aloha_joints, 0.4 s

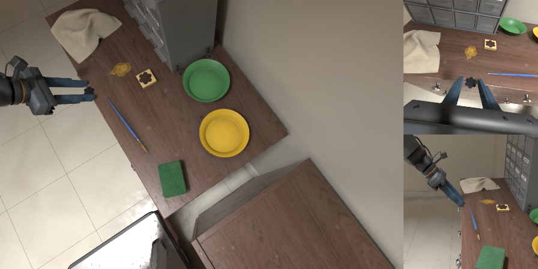R joints 18 43 92 -56 47 -67, 684 -375 14, 0 -64 -77, -100 0 0, 45. Torso joints 532. Camera 219 -500 715, 20 -14 -97, -55 -83 0
[0.316, 0.754, 1.598, -0.983, 0.821, -1.171, 0.35, 0.532]

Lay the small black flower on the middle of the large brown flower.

[0.316, 0.753, 1.599, -0.983, 0.821, -1.171, 0.34, 0.532]
